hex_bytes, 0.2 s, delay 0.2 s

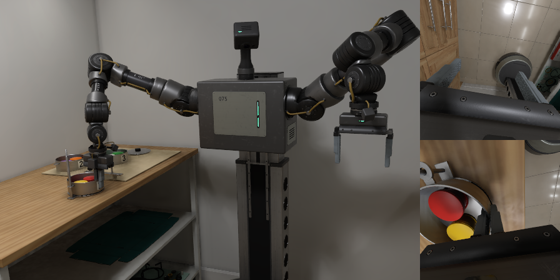R -458 482 1523, -5 100 3, 93 6 -37, 5. L 382 286 1013, 0 100 0, -89 0 45, 110. Base. Camera 1368, -1 21 98, 100 4 0

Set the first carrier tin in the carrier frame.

800800800800800800CBC800800800800800800000800800800
